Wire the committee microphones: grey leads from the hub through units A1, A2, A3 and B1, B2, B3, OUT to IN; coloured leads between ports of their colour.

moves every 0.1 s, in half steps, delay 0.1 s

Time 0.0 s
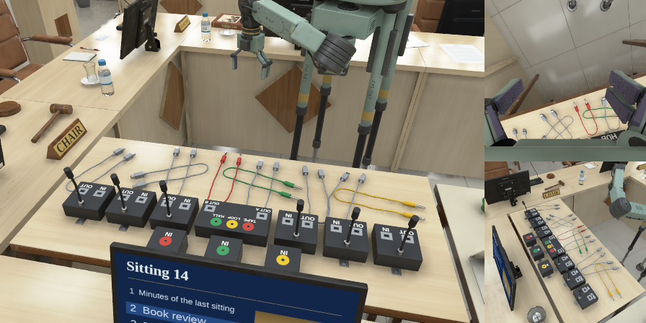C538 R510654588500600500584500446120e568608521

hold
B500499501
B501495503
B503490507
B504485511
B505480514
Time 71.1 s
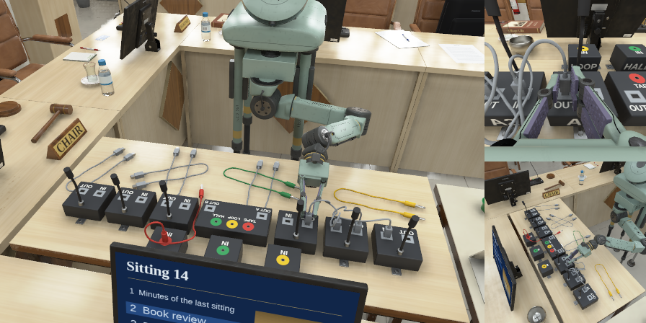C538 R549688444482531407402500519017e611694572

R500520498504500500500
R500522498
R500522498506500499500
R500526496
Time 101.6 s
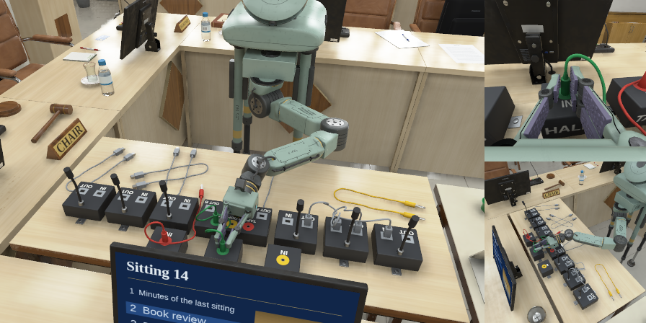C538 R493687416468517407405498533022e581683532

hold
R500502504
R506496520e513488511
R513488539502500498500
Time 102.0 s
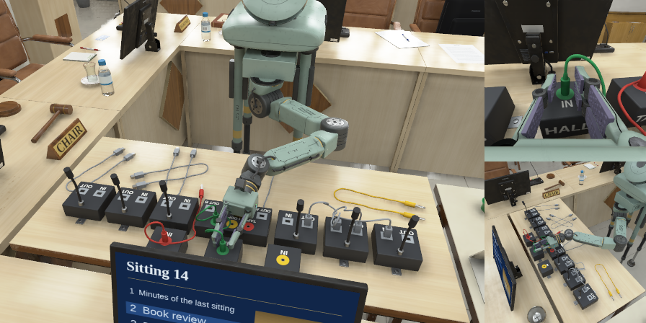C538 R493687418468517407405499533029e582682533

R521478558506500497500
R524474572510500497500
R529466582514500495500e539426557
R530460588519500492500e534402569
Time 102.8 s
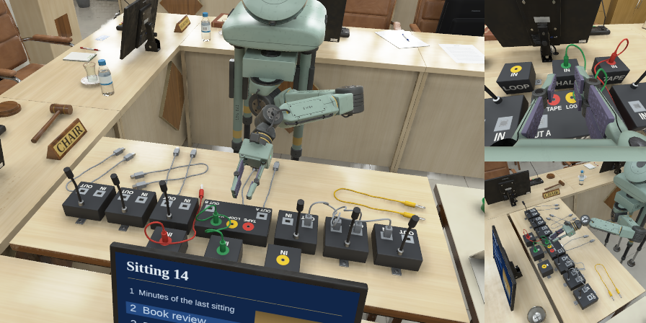C538 R506672452471541414405499531029e597661556

R556472591529496489500e528494550
R564480587529496489500e525488552
R569488582529494491500
R575492580529492491500
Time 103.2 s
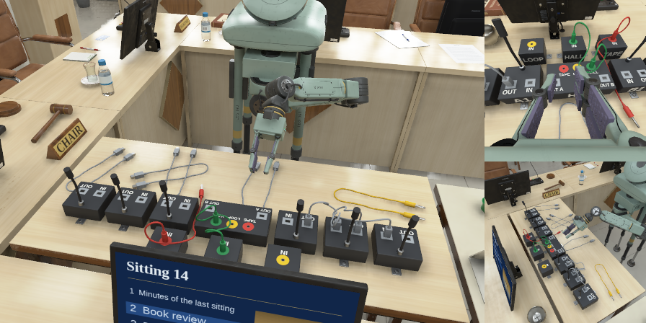C538 R520668471477560423404499528029e603659569

R579498577529492491500
R581502575529492491500
R576504568530492493500
R569506558526492494500
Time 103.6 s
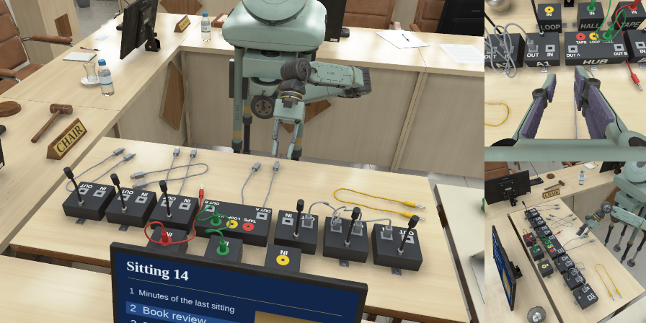C538 R536668487485575436402500522029e608657581

R554506545520494494500
R541504533516496497500
R521502516
hold
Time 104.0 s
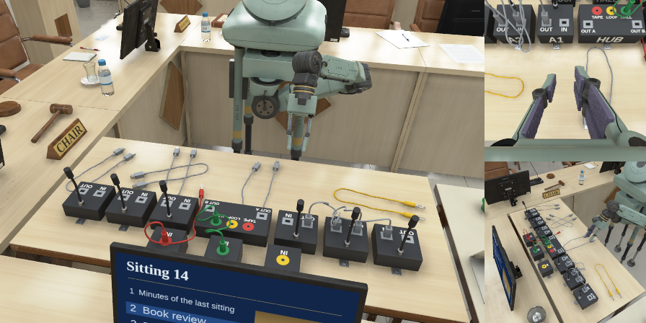C538 R545669494489582444402500519029e609657587

hold
hold
B500501500
B499505500
B498511500
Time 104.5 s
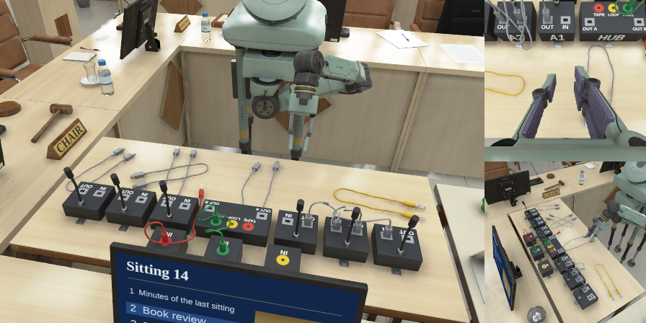C538 R546669494489582444402500519029e610657587

B496518500
B495524500
B494528500
B493532500
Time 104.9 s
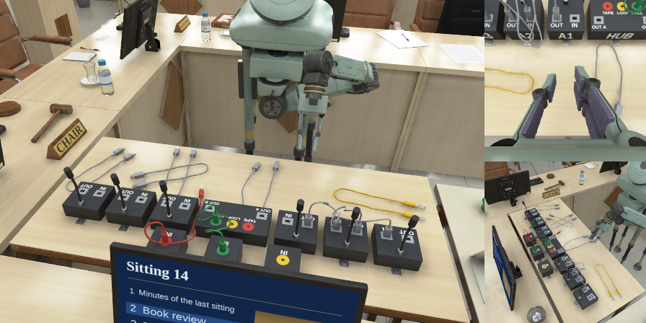C538 R556669494489582444402500519029e619657587

B493536499
B492538499
B492541500
B491542500
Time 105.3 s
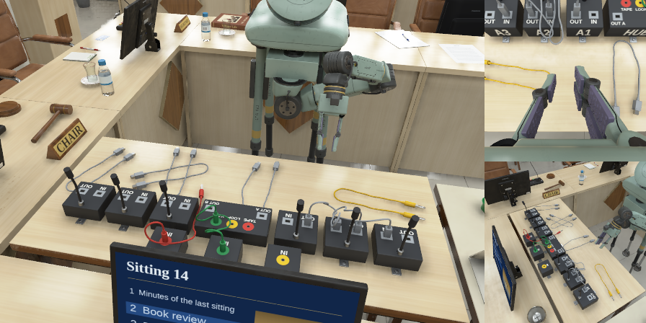C538 R574669495489582444402500519029e636657587

B491542500
B492541499
B492540500
B492537500
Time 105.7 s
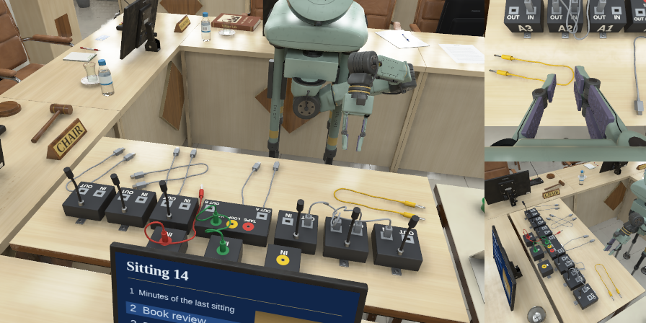C538 R590669495489582444402500519029e654657588

B493534500
B494530499
B495525500
B496520500
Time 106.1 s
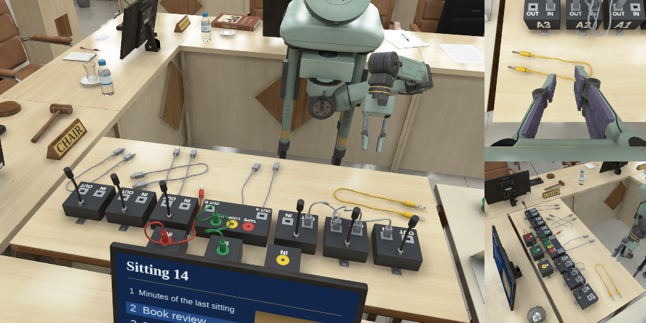C538 R604669495489582444402500519029e668657588

B497515500
B498509500
hold
hold
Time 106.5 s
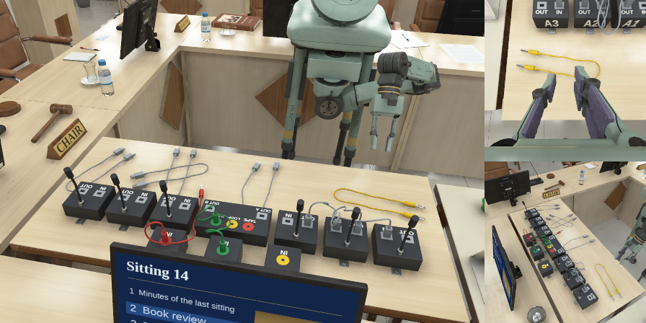C538 R608669495489582444402500519029e672657588

hold
hold
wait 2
R500502500e502498502
Re504492502
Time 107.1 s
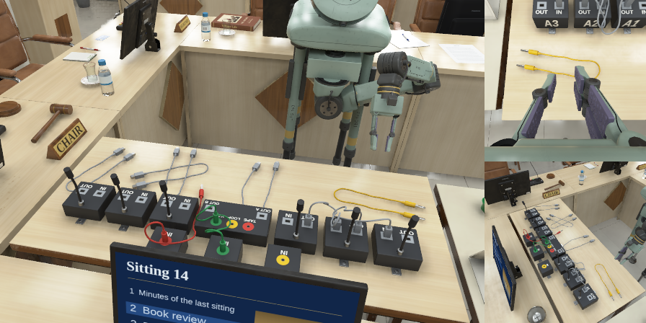C538 R608669495489582444402500519029e672657588

Re506488503
Re506484503
Re509482505
Re508482503
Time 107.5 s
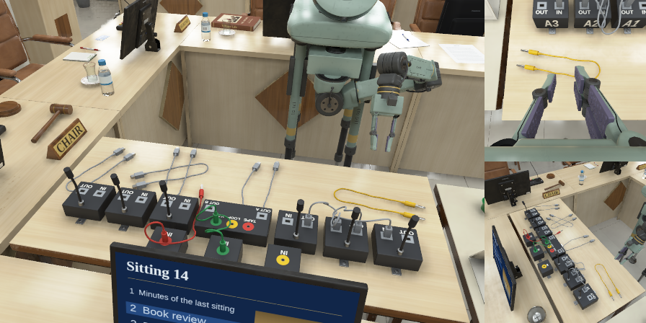C538 R608669495489582444402500519029e673653589

R500500500e506484503
Re504488502
R500498500
R500498500
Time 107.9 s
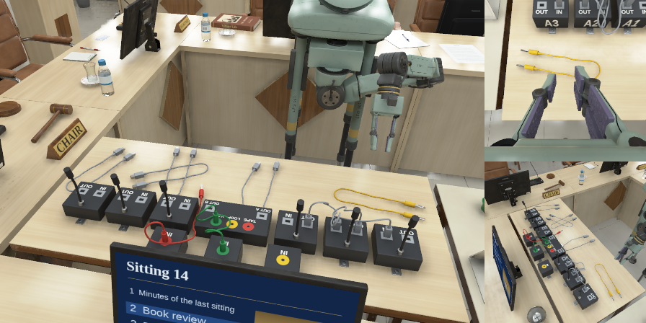C538 R608669495489582444402500519029e674651589

hold
hold
R502500498502506500500
R505500493504514500500
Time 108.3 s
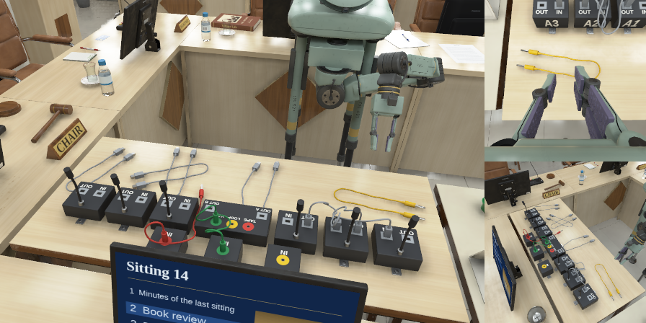C538 R608669495489582444402500520029e675651589

R511500489506522497500
R513500489506528497500
R515500487508532497500
R515502485508534497500
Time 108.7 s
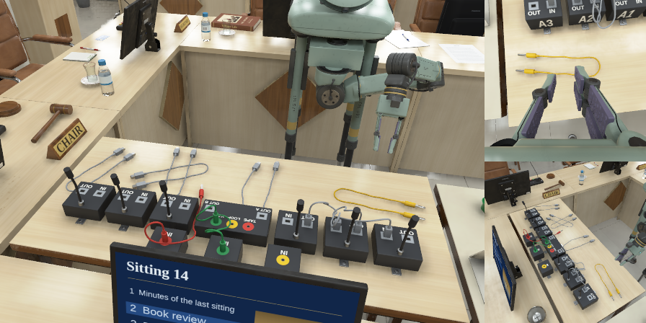C538 R610669493481585450407500537029e675656585

R517502484508534495500
R517502484508534495500
R517500484507534493500
R517500484507534493500
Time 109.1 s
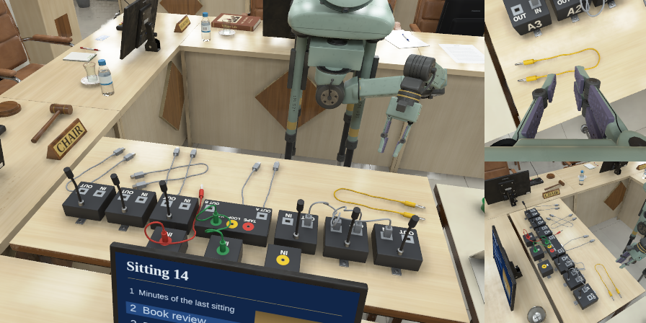C538 R614669490472588462419500559029e674659578

R517500484507534493500
R517502484507534493500
R517502484505536491500
R519502484505534491500
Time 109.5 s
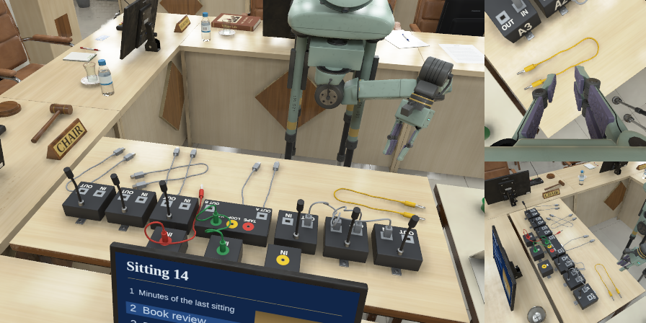C538 R618669486468591475438499578029e671660570

R517502484505534491500e484480477
R517502484503534492500e482468482
R517500484503534490500e480474478
R517502484503534490500e480476478
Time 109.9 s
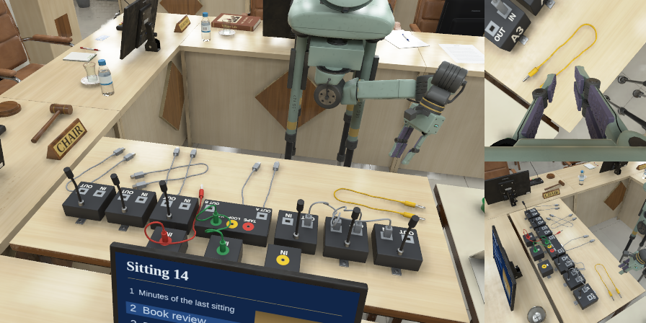C538 R621670483468594486460500592029e667655565

R519502484503534490500e478470480
R521502484501534490500e478476476
R519502484501534490500
R517504484501536490500
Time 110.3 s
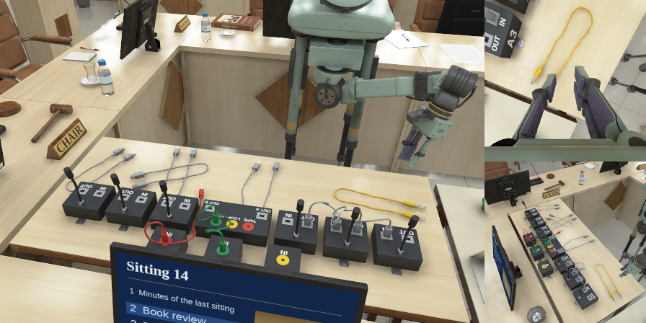C538 R625670479473596496485500599029e662651560

R517504484499536490500e478484478
R519502484499534490500e479476486
R519502484499534490500e478480484
R516504482497534490500
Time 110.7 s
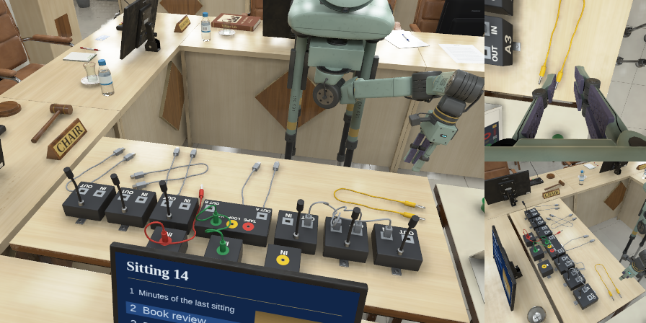C538 R630671476480598503514500599029e658647555

R517504484497532490500
R515502487497528492500
R511502489497522494500
R507502491500516496500
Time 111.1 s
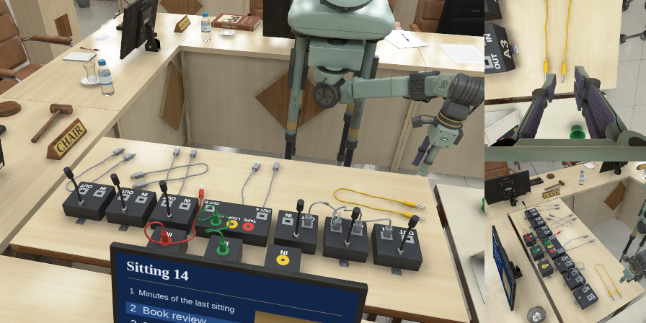C538 R633671473486599505533500594029e655647552

hold
R502500500500502498500
hold
hold
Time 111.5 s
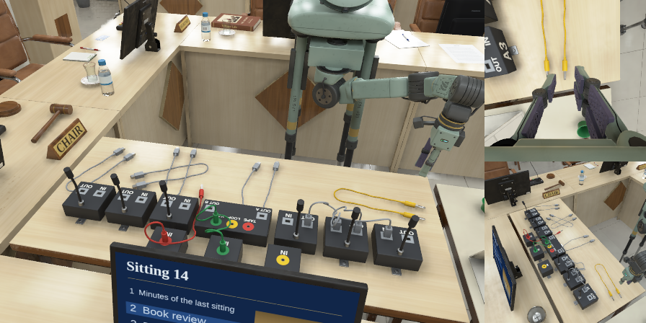C538 R633672472488599505538500592029e654646551

R496518502497500494500
R492538503495500488500
R488558503492500483500
R486572505490500477500
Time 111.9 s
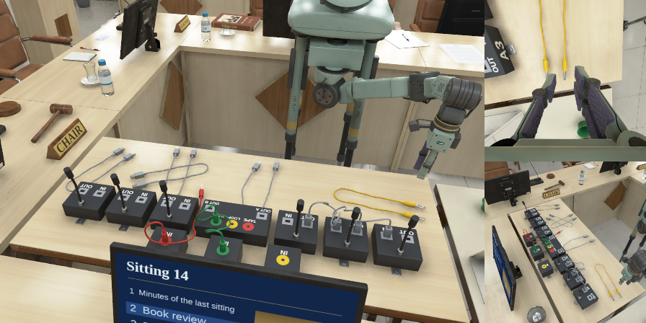C538 R632677473494600503538500593029e657648553

R485580507490500475500
R486580505490500477500
R490576503492500483500
R496566502495500490500
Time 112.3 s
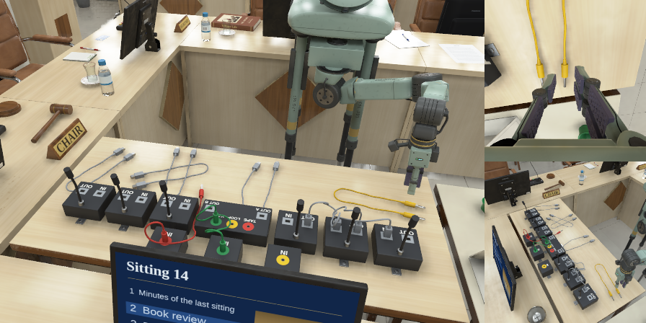C538 R629694474512599495538500592029e661652556

R500552500497500494500
R500534500498500496471
R500520500
R500508500
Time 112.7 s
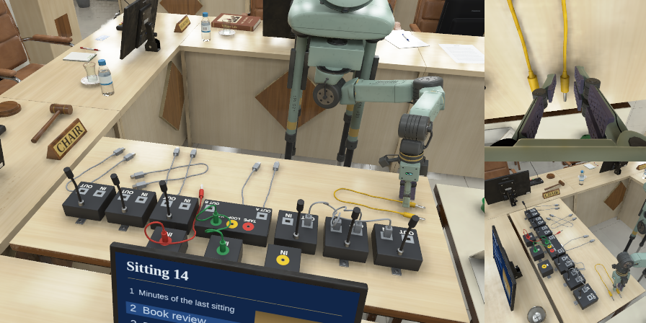C538 R629704474516598493538500592025e662655557

hold
hold
R500486500503496506500
R498468500505492514500
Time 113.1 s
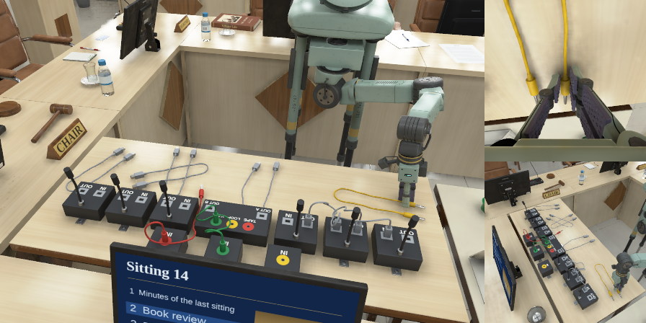C538 R629703474515599494537500593014e662655557

R496448500508486519500
R490438505508482525500
R469442513506480528500
R444452523506476528500
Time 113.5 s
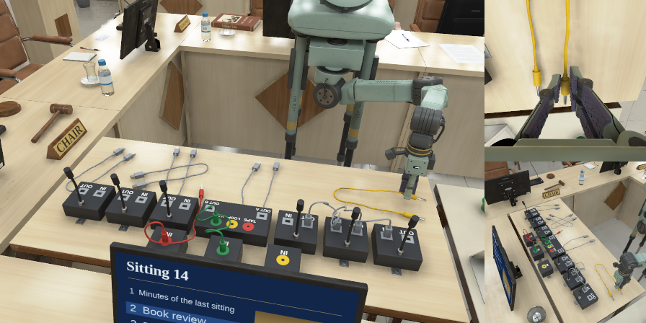C538 R627693475500600499527500596014e661653556

R418468531506476524500
R405484537504476522500
R397492541504476520500
R397494541502476520500
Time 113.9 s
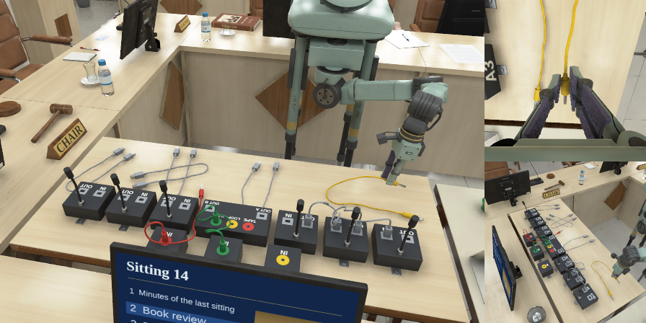C538 R609687482483599501509501600014e661653557

R397494541500476520500
R395496542500476520500
R395494540500476520500
R393494540498476520500
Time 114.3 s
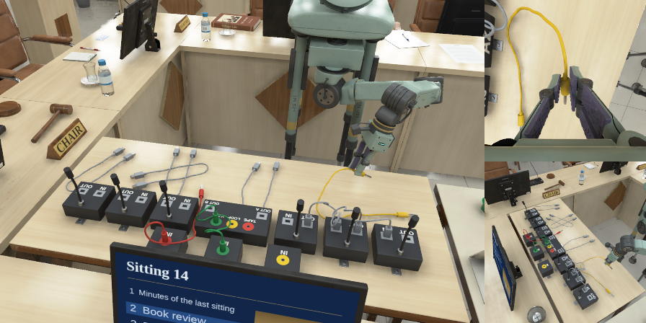C538 R587686491470595497491500600014e662654557

R395494538496476520500e496490500
R393496538496476518500e492484497
R393496536496476518500e487480493
R392494532494476521500
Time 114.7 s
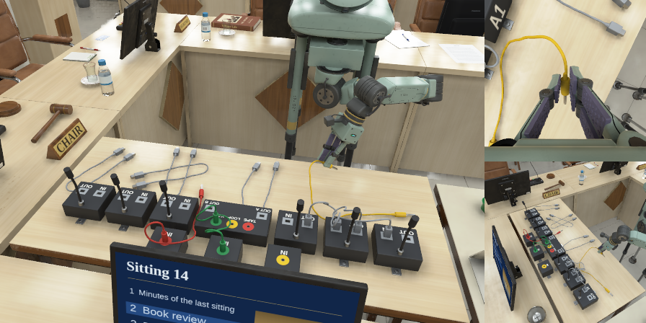C538 R561684500458590487471500596014e660650556

R392494530494476521500
R394496530494478519500e471490468
R392496528491478517500e463506451
R390496526489476517500e453504444
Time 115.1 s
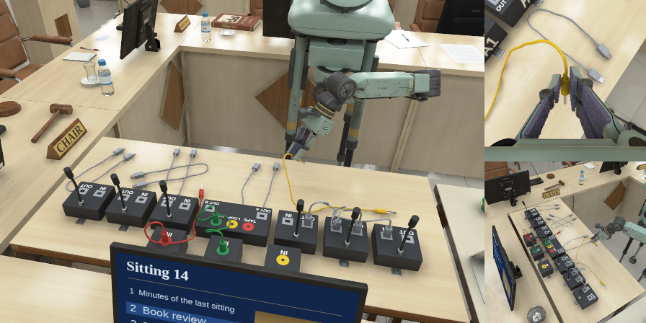C538 R538683506450583474454500589014e653647550

R390496524489476517500e436506435
R392496522487476517500e423512429
R391496514487474517500e407512426
R390494506485474517500e394500433
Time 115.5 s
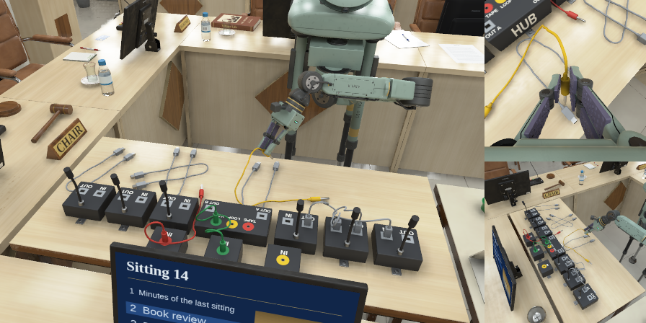C538 R517683510447575461440500580014e637648535

R399492493484472518500e390504442
R411492476482470518500e393506451
R430490456482470518500e409500468
R448488440479470516500e426494481
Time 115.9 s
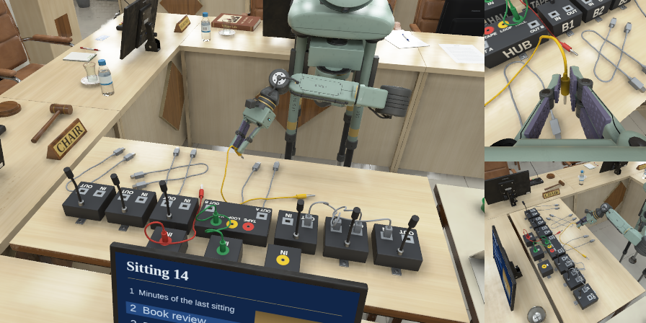C538 R497681507449563442425500566014e614648525

R471486420479470514500
R487486403479470512500
R504486393479472510500
R516486388479472508500
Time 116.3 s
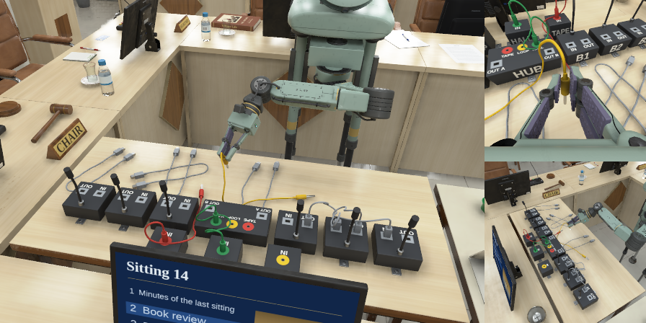C538 R491678490458549424412500548014e606649522

R524486383481474508500e490506497
R526488385480474506500
R526490389480476506500
R522496392480478506500
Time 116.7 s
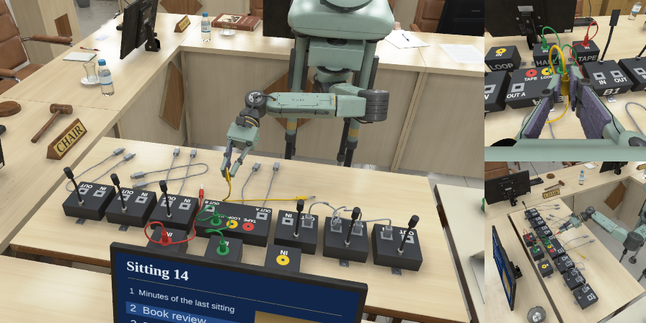C538 R495676466472536411405500530014e603651521

R515508404478484504500e477514492
R508522415478488502500e473514492
R502528438482494502500e479522492
R498530458486498501500e487528491
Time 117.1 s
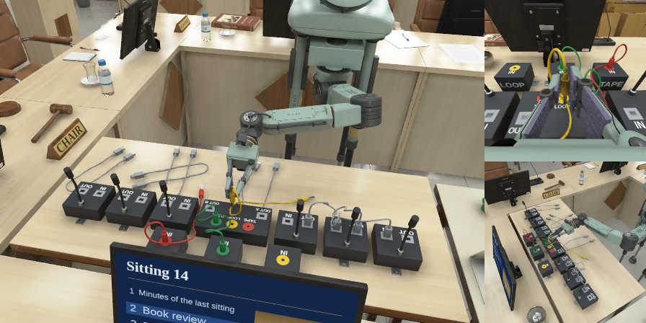C538 R498679446481521404402500519014e598655519

R500520480e493518495
R501508494
hold
hold
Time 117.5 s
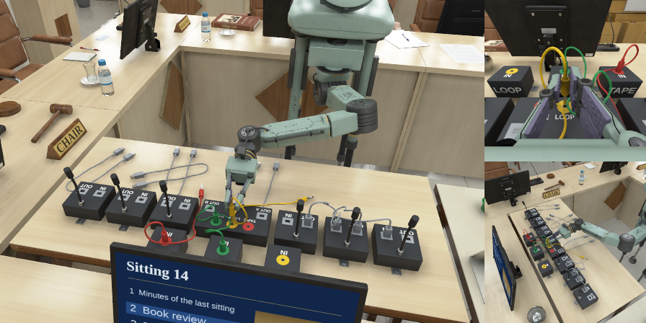C538 R498681443481518403402500519014e597657519

R500506498
R500510498
R492510499
R484504501
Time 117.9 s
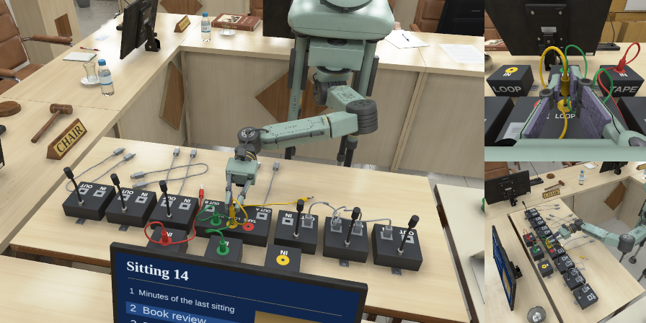C538 R496683443481518403402500519014e596658518

R480500502
R484500501
R488500501
R490500501
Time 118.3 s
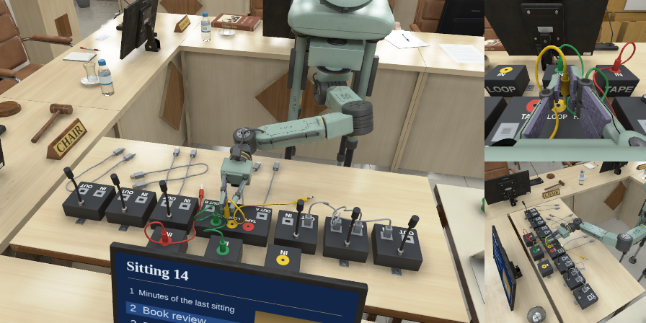C538 R493683443481518403402500519014e593659518

R494500501
R500500500
R510500501
R520500500
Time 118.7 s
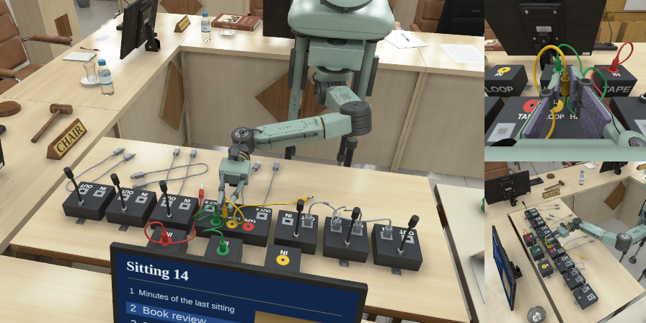C538 R493683443481518403402500519014e593659518

R526500500
R524500500
R526500500e522490504
R524500500
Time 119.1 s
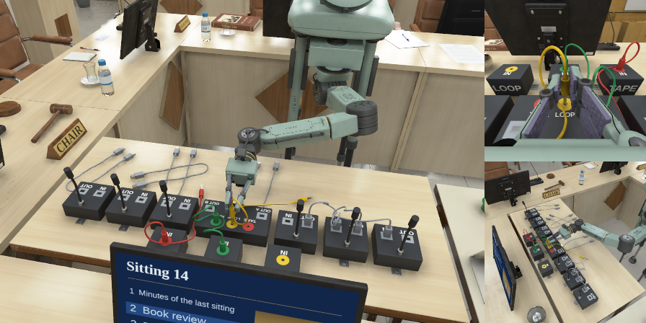C538 R499683443481518403402500519014e598658519

R524500500
R522500500
R520500500
R516500499
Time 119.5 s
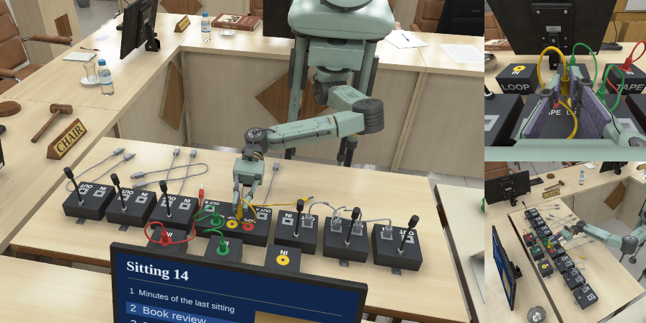C538 R504683443481518403402500519014e603658519

R510500499
R502498500
R486494499
R470492499
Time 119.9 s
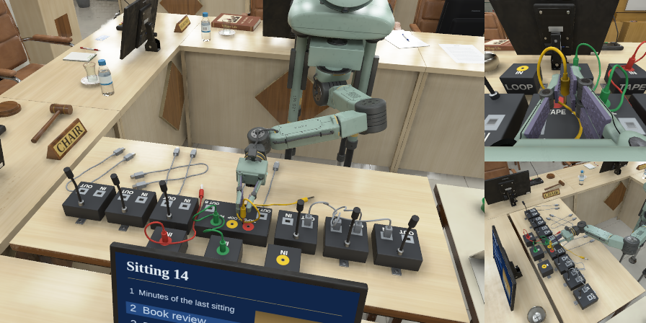C538 R504683443481518403402500519014e603657519

R464492497
R468494499
R482496500
hold
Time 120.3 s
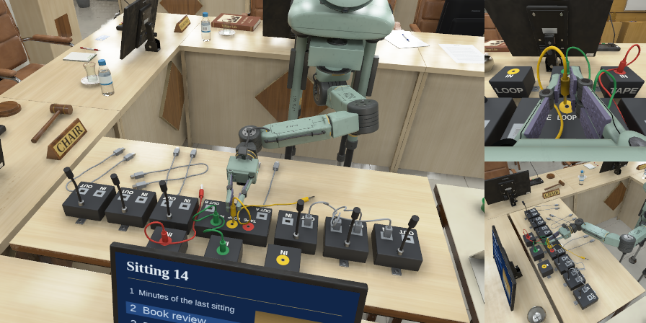C538 R497681443482518403402500519014e597658518

R500500500
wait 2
R500504502498500502500
R500508504496500502500e500500500
R500510502
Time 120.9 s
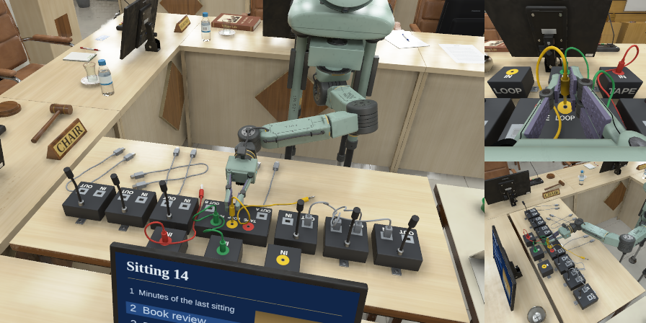C538 R498682443481517403402499519014e597658518

R500510500498500500500
R500512500
R500512500
R500512500
